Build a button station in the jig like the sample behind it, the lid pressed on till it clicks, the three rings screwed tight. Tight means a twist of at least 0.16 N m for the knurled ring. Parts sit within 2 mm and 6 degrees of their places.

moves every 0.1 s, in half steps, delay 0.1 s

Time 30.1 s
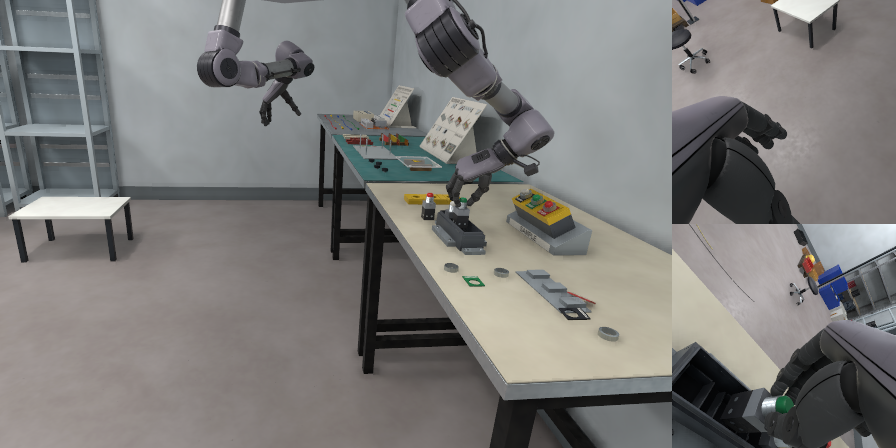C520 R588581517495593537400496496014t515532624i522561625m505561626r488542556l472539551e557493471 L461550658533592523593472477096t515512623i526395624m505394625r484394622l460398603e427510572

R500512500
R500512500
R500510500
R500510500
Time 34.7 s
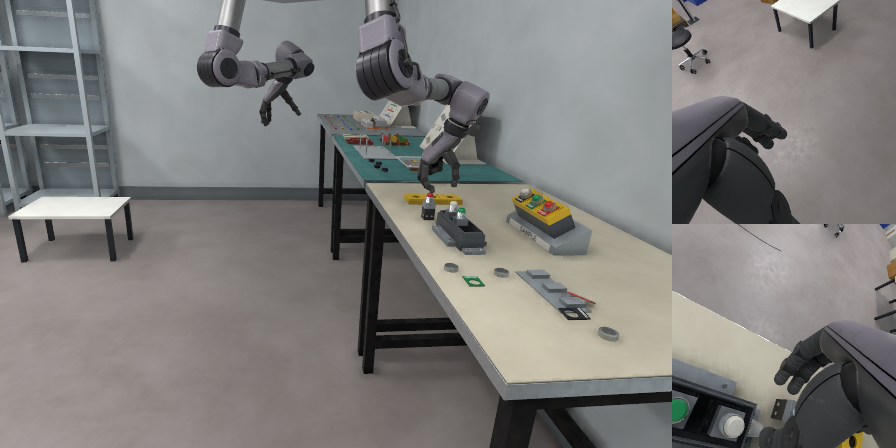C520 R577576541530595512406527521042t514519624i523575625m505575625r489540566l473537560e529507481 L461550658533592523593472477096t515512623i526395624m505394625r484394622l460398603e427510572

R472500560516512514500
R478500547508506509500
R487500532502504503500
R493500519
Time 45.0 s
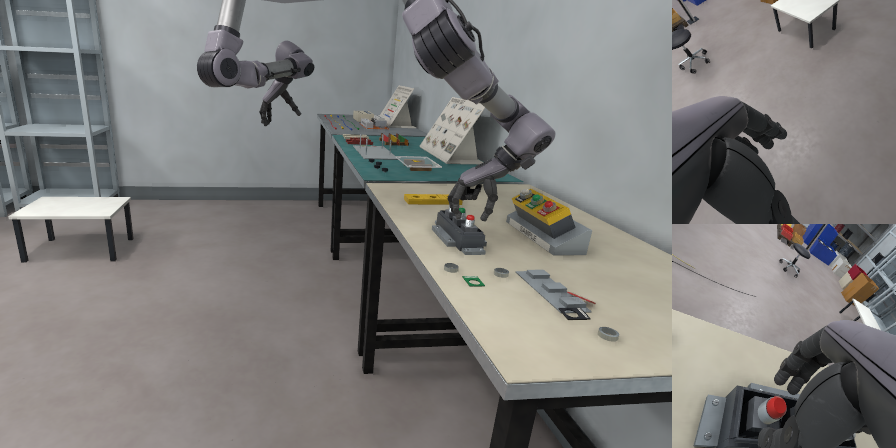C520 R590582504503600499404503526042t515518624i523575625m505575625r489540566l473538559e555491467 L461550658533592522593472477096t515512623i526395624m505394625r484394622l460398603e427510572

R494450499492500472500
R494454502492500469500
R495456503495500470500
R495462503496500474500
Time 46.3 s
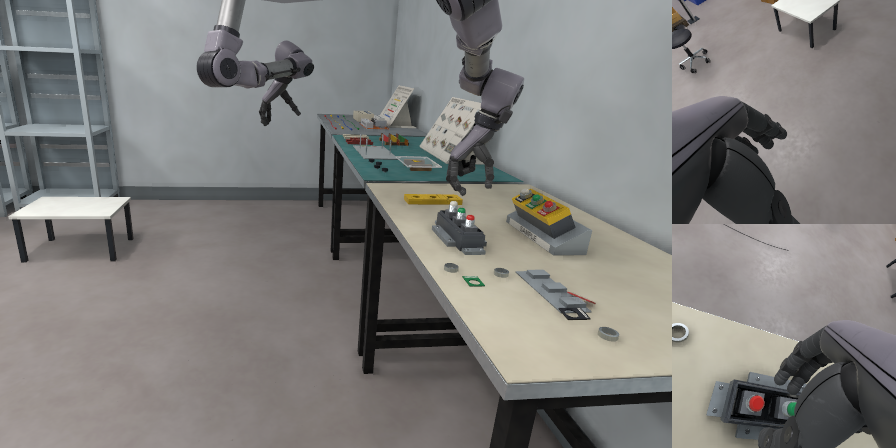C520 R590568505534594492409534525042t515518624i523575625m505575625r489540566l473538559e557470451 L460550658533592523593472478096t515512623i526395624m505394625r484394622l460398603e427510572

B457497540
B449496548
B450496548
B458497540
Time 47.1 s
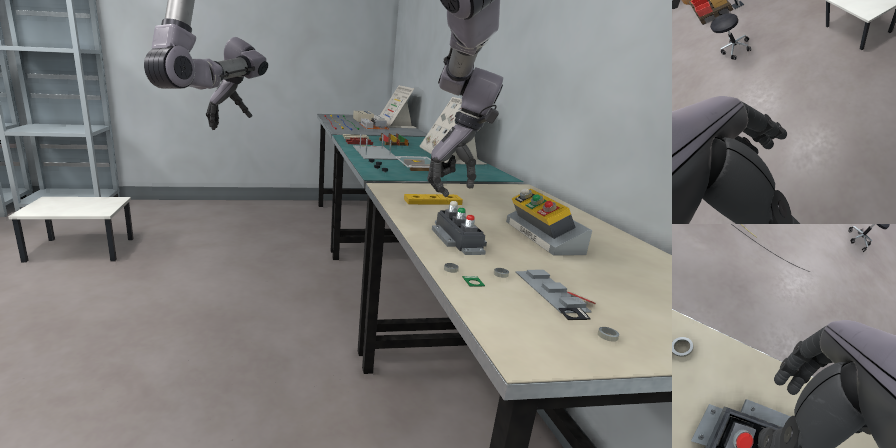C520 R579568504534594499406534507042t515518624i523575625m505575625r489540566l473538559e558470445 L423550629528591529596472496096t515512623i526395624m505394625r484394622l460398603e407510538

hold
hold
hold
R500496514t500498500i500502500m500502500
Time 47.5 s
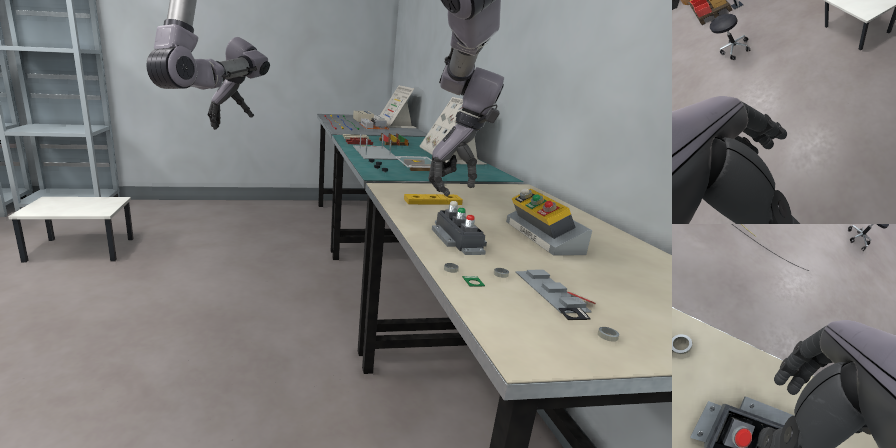C520 R580568504534594499406534507042t515518624i523575625m505575625r489540566l473538559e558470445 L423550630528592529596472496096t515512623i526395624m505394625r484394622l460398603e407510538

R500492531t500495500i501505500m500505500
R502488556504506500500t500492500i501508500m500509500
R504486573512514500500t500489500i501510500m500510500
R503482588519522500500t500489500i501511500m500511500
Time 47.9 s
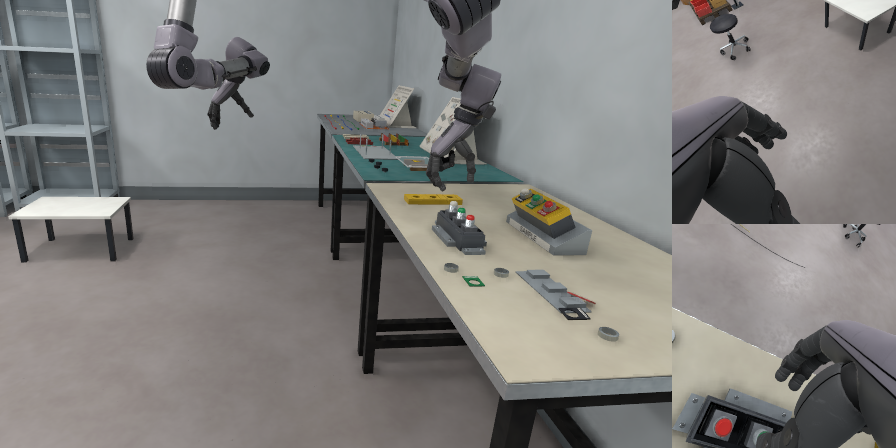C520 R580566512534594500407534511054t515512624i524582625m505582625r489540566l473538559e555476448 L423550629528592529596472496096t515512623i526395624m505394625r484394622l460398603e407510538

R503482598527530502500t500489500i501511500m500511500
R503486602532536506500
R505488606535540506500
R505492606536544508500m500501500
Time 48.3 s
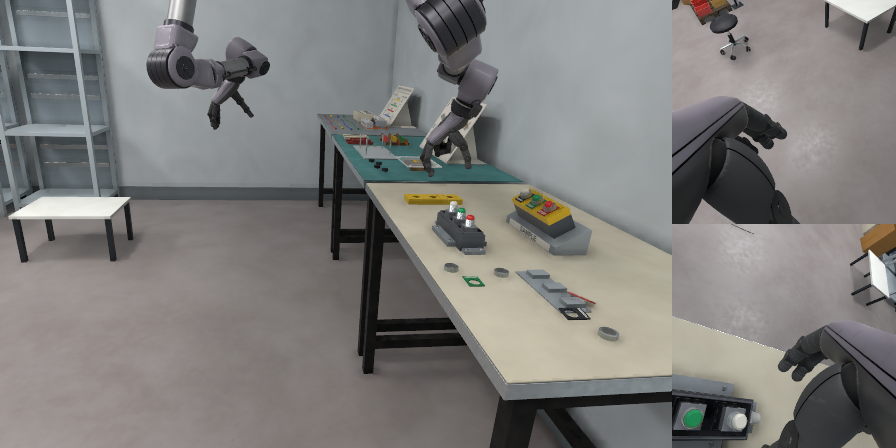C520 R581562537533594512413525543079t515500624i525594626m505594625r489540566l473538559e552487455 L423550629528592529596472496096t515512623i526395624m505394625r484394622l460398603e407510538

R504498607535546511500
R504504604532548513500
R504512604528550515500
R504526604527550516500
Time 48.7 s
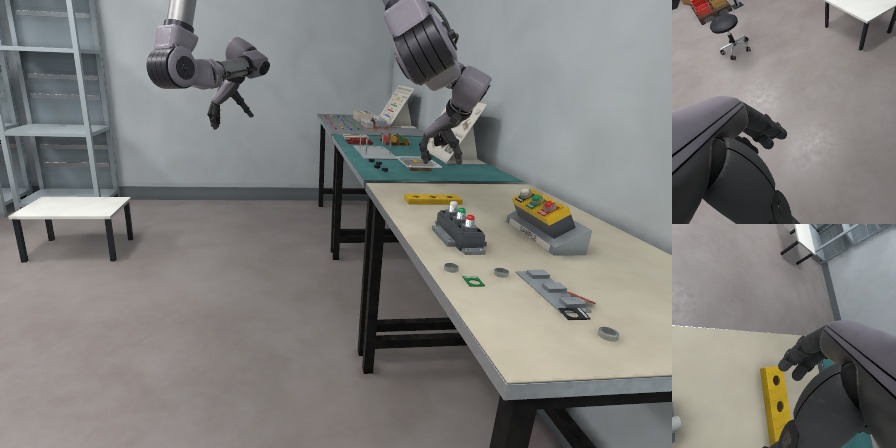C520 R581562557530593522430506571080t515499624i525594626m505594625r489540566l473538559e545497463 L423550629528592529596472496096t515512623i526395624m505394625r484394622l460398603e407510538

R504538599523550514500
R503552595516550511500
R501562592508548509500
R500564583496542505500
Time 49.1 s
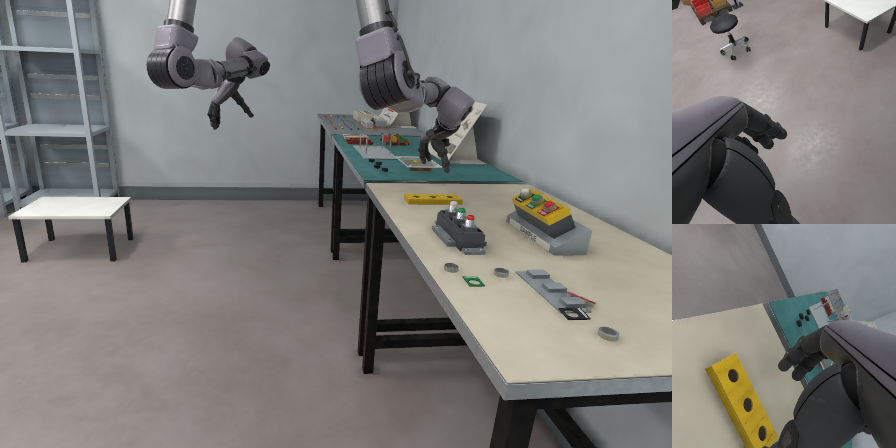C520 R582573581529593523464488593080t515500624i525594626m505594625r489540566l473538559e528513489 L423550629528592529596472496096t515512623i526395624m505394625r484394622l460398603e407510538

R501562573488538500500
R499556562486530497500
R499546550488522496500
R500530533490514495500
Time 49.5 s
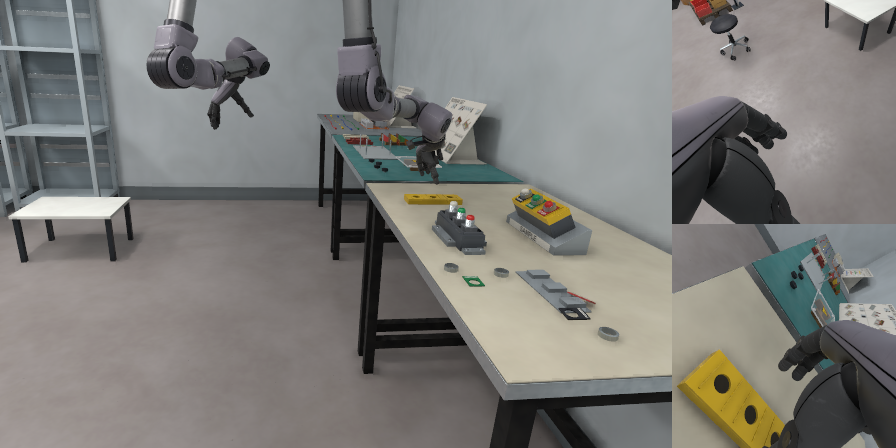C520 R582584593532594510484495599080t515500624i525594626m505594625r489540566l473538559e521516507 L423550630528592529596472496096t515512623i526395624m505394625r484394622l460398603e407510538

R498520520492510495500
R498512508
R499504503
hold
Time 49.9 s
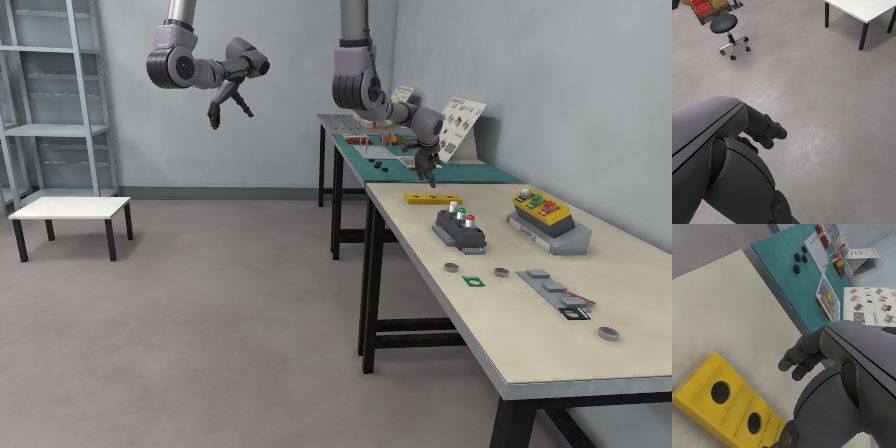C520 R582587597534594504490499600080t515500624i525594626m505594625r489540566l473538559e518516516 L423550629528592529596472496096t515512623i526395624m505394625r484394622l460398603e407510538

hold
R506512498498500501500
R513522499
R520534502
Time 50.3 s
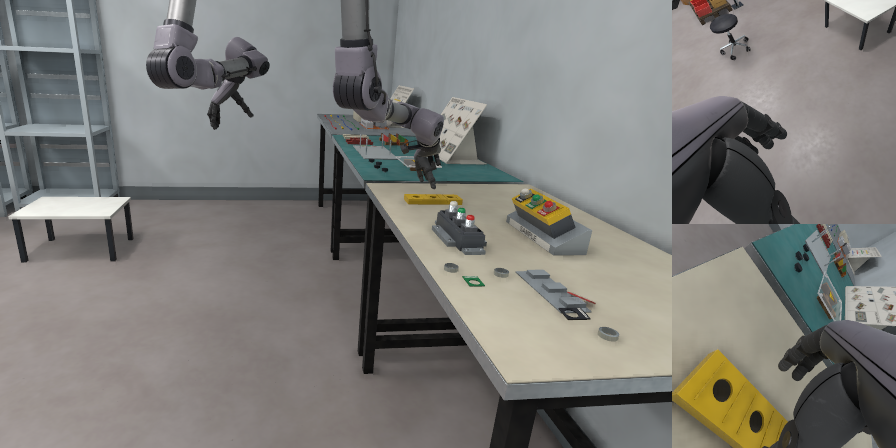C520 R584590597534594503490500600080t515500624i525594626m505594625r489540566l473538559e520516517 L423550629528592529596472496096t515512623i526395624m505394625r484394622l460398603e407510538

R520540502
R516542499
R510536501
R503528501
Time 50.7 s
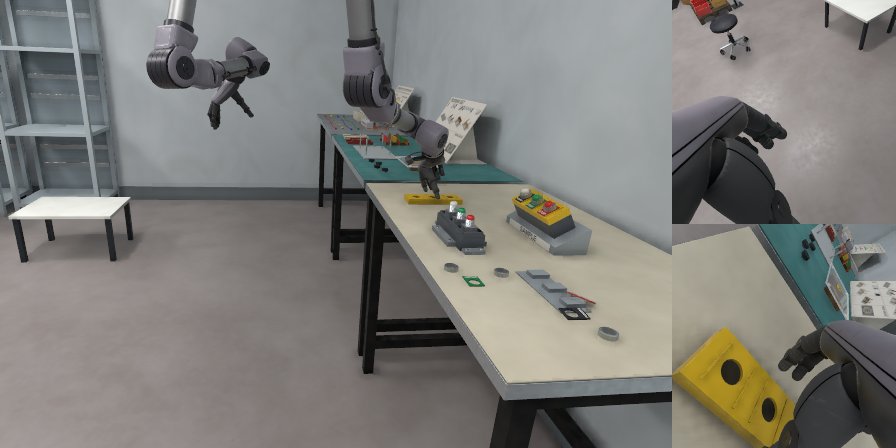C520 R587597597534594503490500600080t515500624i525594626m505594625r489540566l473538559e524515520 L423550629528592529596472496096t515512623i526395624m505394625r484394622l460398603e407510538

R500520500
R499512498
hold
hold
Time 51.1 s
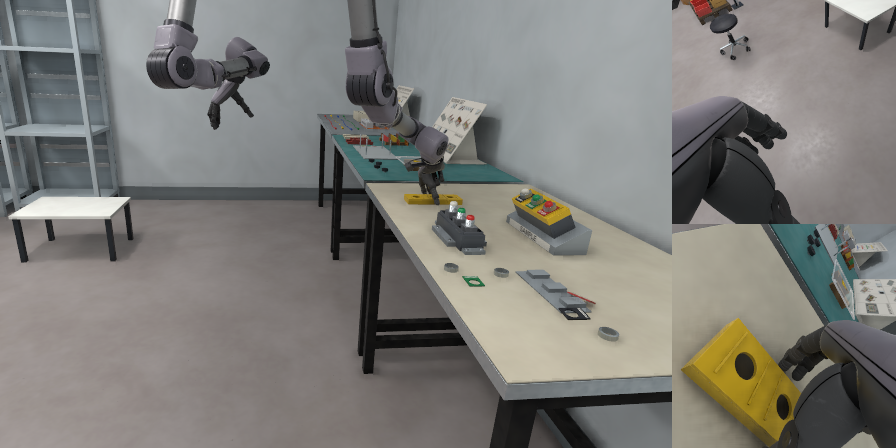C520 R587601597534594503490500600080t515500624i525594626m505594625r489540566l473538559e526514522 L423550629528592529596472496096t515512623i526395624m505394625r484394622l460398603e407510538

hold
Rt500504500i500497500m500497500
Rt500508500i499494500m500493500
Rt500511500i499491500m500490500
Rt500511500i499489500m500489500
Rt500511500i499489500m500489500
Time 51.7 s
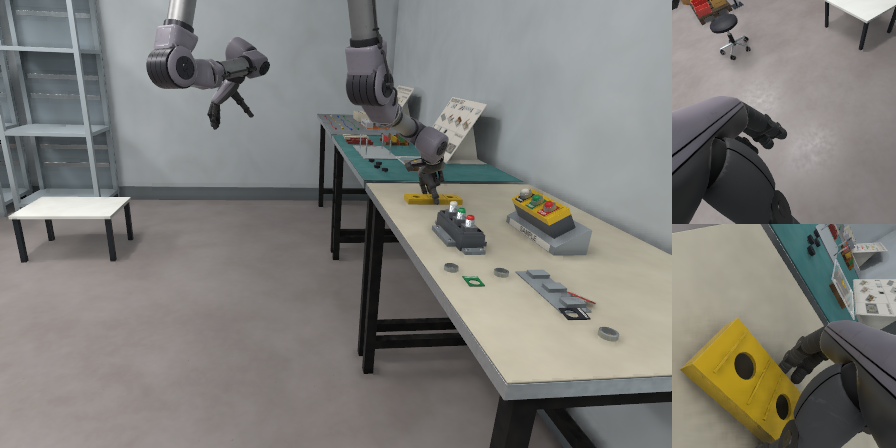C520 R587601597534594503490500600067t515506624i524588626m505588625r489540566l473538559e526514522 L423550629528592529596472496096t515512623i526395624m505394625r484394622l460398603e407510538

Rt500511500i499489500m500489500
Rt501506500i500498500m500497499
Rt502523497i499491499m500491498r500501498l500500498
Rt504539490i499484497m500484495r500500497
Rt504543487i498480496m500481494l500500497
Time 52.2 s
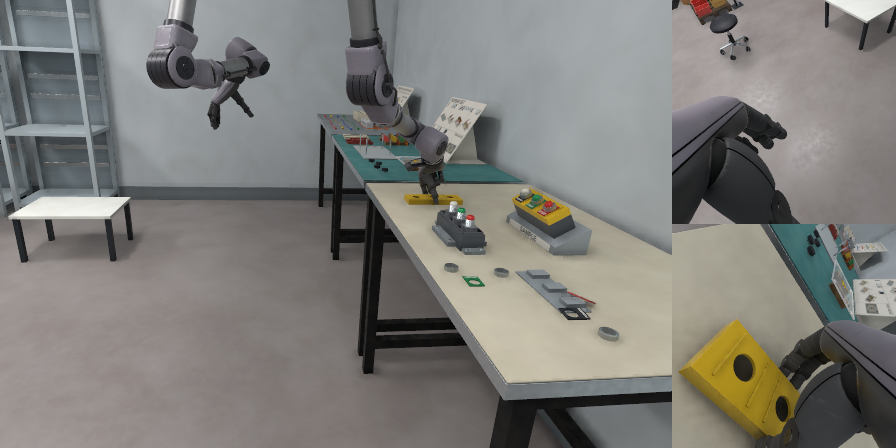C520 R587601597534594503490500600053t515513625i524581626m505581626r489540565l473538559e526514522 L423550629528592529596472496096t515512623i526395624m505394625r484394622l460398603e407510538

Rt504544486i498477495m500477493r500500497
Rt504543486r500500497l500500498
Rl500500498
Rt505543486r500500497l500500498
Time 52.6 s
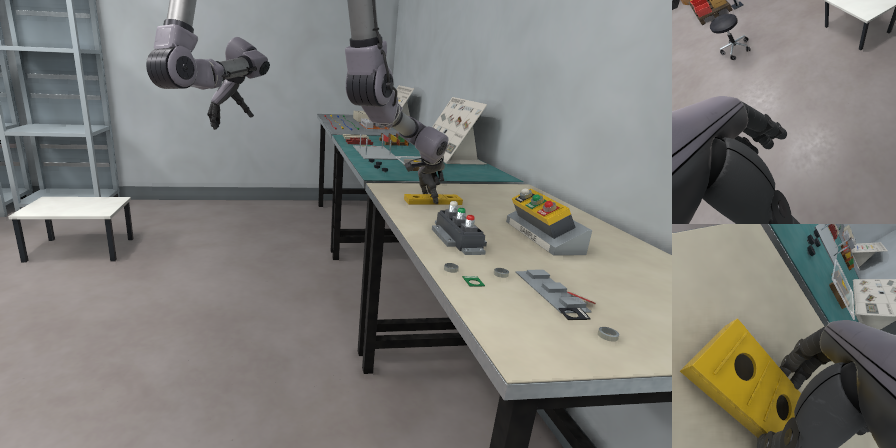C520 R587601597534594503490500600051t514514625i524581625m505581625r489540561l473538556e526514522 L423550629528592529596472496096t515512623i526395624m505394625r484394622l460398603e407510538

hold
R500492500r500501497l500501498
R500480500
R502464492498494501500
R501450476499488506500r500501499l500501498
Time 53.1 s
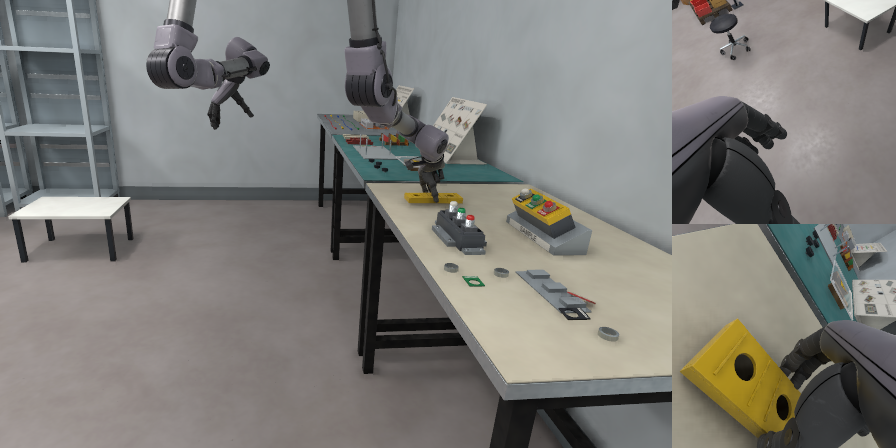C520 R587598597534594503490500599051t514514625i524580625m505581625r488541557l473538553e525515520 L423550629528592529596472496096t515512623i526395624m505394625r484394622l460398603e407510538

R503442453500478507500
R504440431498464508500
R505444421496454509500r500501499l500501499
R505452421496450509500
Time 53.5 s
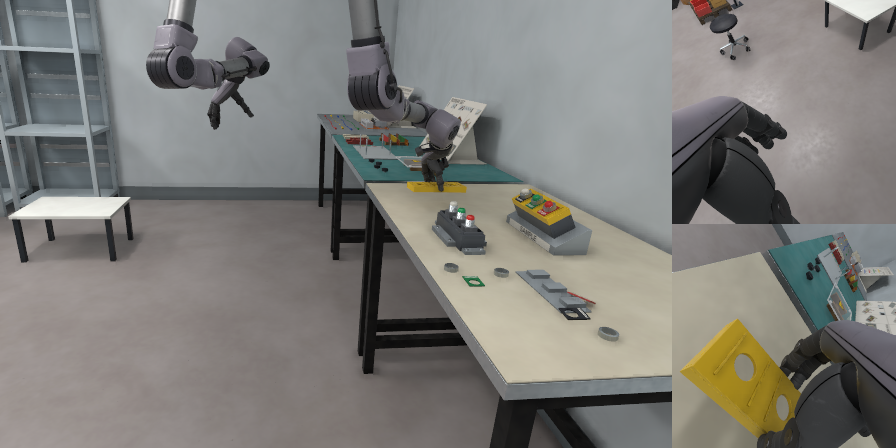C520 R587586586529596508470501595051t514514625i524580625m505581625r488542556l472539551e531515503 L423550629528592528596472496096t515512623i526395624m505394625r484394622l460398603e407510538

R503460422497446507500
R502470425497448507500
R504478424499448506500
R504484424499448503500
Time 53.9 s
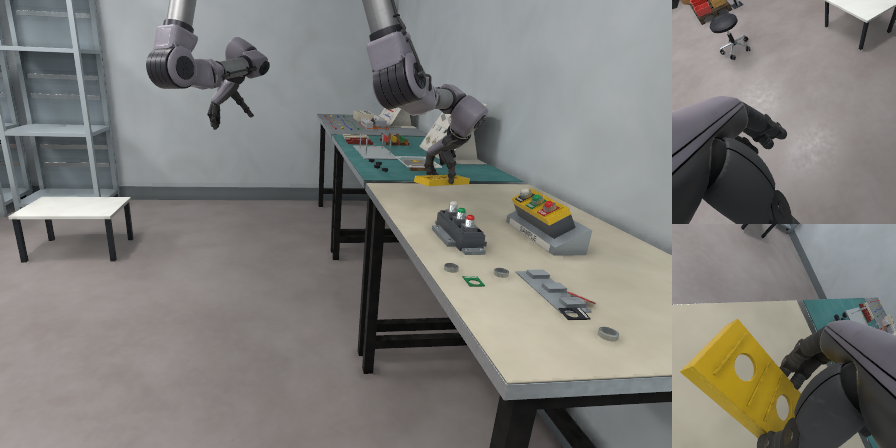C520 R587579572521597514440501580051t514514625i524580625m505581625r488543556l472540551e540510491 L423550629528592528596472496096t515512623i526395624m505394625r484394622l460398603e407510538

R504492424499448503500
R503498422499446503500
R505500421501448502500
R504500420503448501500
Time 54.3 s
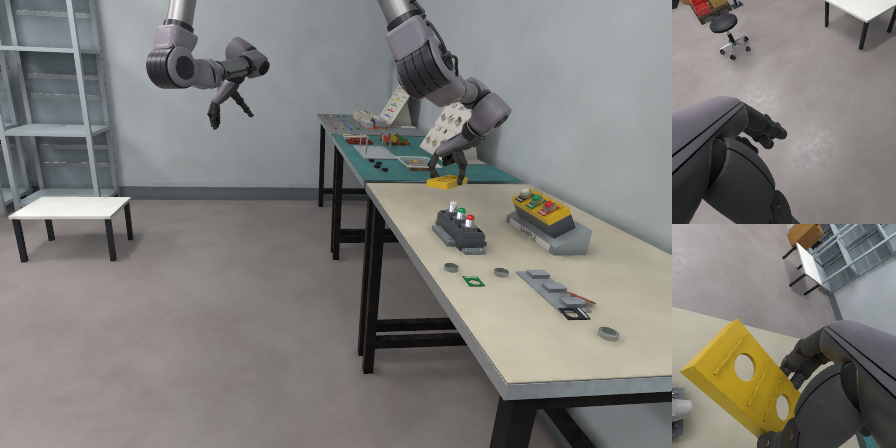C520 R588576554512597522412501547051t514514625i524580625m505581625r488543556l472540551e552502480 L423550629528592528596472496096t515512623i526395624m505394625r484394622l460398603e407510538

R504500417503450498500
R505500411506450498500
R504502410507452500500t506543485
R504502410507456500500
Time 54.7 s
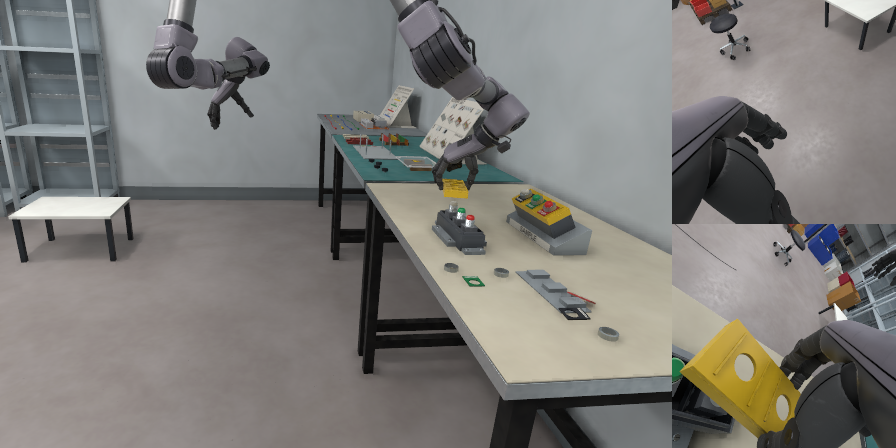C520 R588576536504596529401501511051t514514625i524580625m505581625r488543556l472540551e557496473 L423550629528592528596472496096t515512623i526395624m505394625r484394622l460398603e407510538

R502504418507466500500
R503508430506478501500
R501514452503488501500
R502520477
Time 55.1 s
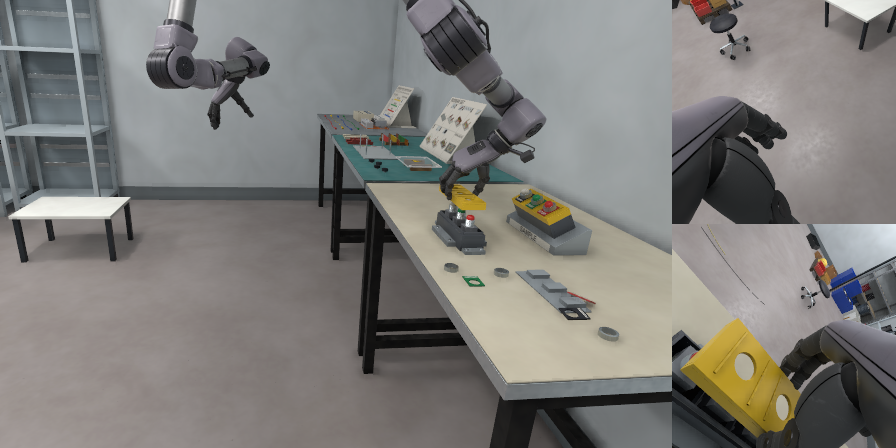C520 R588577521497594534401501490051t515514624i524581625m505581625r488543556l472540551e559492468 L423550629528592528596472496096t515512623i526395624m505394625r484394622l460398603e407510538

R498518494
hold
hold
hold
